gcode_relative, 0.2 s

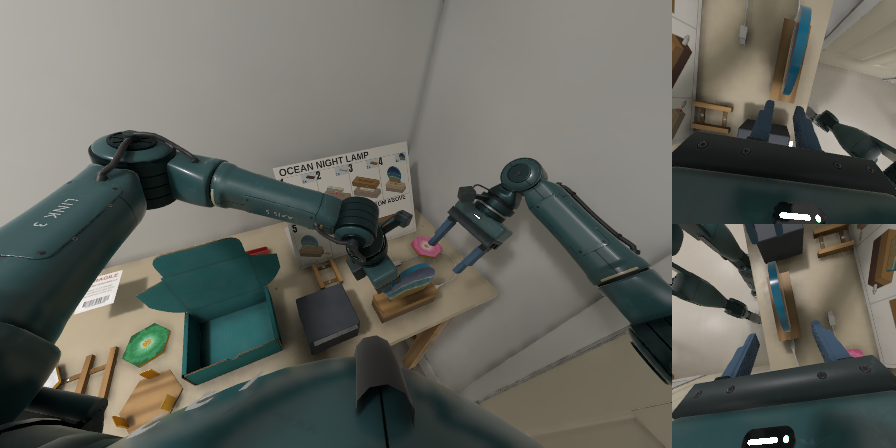R 484 -188 172, -26 46 -85, 87 50 0, 74. L 404 -46 158, 17 -30 -94, -87 -50 0, 28. Base. Head 8 44. Camera 111 11 598, 71 10 -70, 14 -99 0

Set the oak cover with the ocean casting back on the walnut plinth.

M2
